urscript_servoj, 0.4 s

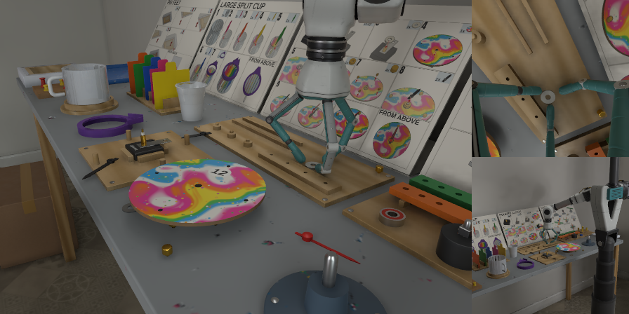R joints 81 21 -109 54 -85 67 -84, 642 -103 -11, 0 0 -100, 46 -89 0, 36, tips 0 -24 167, 21 12 167, -21 12 167. Torso joints 425. Camera 178 -519 284, 53 75 -39, 82 -58 0
servoj([1.4072, 0.3648, -1.8961, 0.9487, -1.4811, 1.1621, -1.4605])
rq_move(203)
set_thumb([0.000, -0.024, 0.167])
set_index([0.021, 0.012, 0.167])
set_middle([-0.021, 0.012, 0.167])
set_torso([0.425])

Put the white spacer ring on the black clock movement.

servoj([1.4006, 0.3625, -1.8970, 0.9436, -1.4834, 1.1564, -1.4619])
rq_move(206)
set_thumb([0.000, -0.022, 0.168])
set_index([0.019, 0.011, 0.167])
set_middle([-0.019, 0.011, 0.167])
